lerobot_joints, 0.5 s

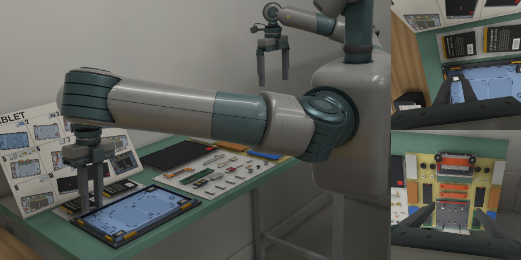R joints 120 72 -98 100 -77 108 44, 512 -510 202, 0 0 -100, -25 -97 0, 128. L joints 114 47 -123 97 -80 78 35, 627 362 38, 0 12 -99, -16 -98 -12, 29. Torso joints 605. Base. Camera -238 1055 548, 57 -77 -29, -82 -57 -8
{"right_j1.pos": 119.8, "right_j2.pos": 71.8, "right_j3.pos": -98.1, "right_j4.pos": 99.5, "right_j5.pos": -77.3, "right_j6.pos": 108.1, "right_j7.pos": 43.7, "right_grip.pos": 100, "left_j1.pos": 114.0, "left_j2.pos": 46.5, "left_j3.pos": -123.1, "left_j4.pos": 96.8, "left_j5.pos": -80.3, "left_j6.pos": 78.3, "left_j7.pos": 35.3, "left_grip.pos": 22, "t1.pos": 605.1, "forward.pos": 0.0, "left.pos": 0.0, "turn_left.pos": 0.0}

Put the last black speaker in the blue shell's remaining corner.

{"right_j1.pos": 119.7, "right_j2.pos": 71.8, "right_j3.pos": -98.1, "right_j4.pos": 99.5, "right_j5.pos": -77.3, "right_j6.pos": 108.1, "right_j7.pos": 43.8, "right_grip.pos": 100, "left_j1.pos": 113.2, "left_j2.pos": 47.7, "left_j3.pos": -123.3, "left_j4.pos": 97.0, "left_j5.pos": -82.7, "left_j6.pos": 77.1, "left_j7.pos": 34.5, "left_grip.pos": 14, "t1.pos": 605.3, "forward.pos": 0.0, "left.pos": 0.1, "turn_left.pos": 0.0}
